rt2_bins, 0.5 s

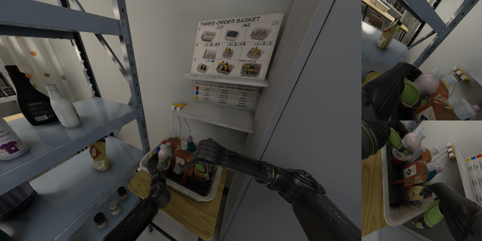R 458 -154 971, -5 -32 -95, 98 17 -11, 65, tips 15 7 124, 24 87 125, 6 87 125, -10 40 66, -21 39 59. L 585 26 948, 83 -50 -25, -51 -86 -1, 43, tips 15 -15 125, 22 -73 125, 4 -74 125, -12 -75 121, -27 -72 109. Base. Head -7 30. Camera 114 -12 1436, 86 -10 -50, -12 -99 0

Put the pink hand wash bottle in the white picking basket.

0 174 198 175 118 118 110 83 128 128 128 128 128 128 128 128 128 128 128 128 128 128 128 128 129 128 128 128 128 179 128 128 128 128 128 128 128 128 128 128 128 128 128 128 128 128 128 128 128 128
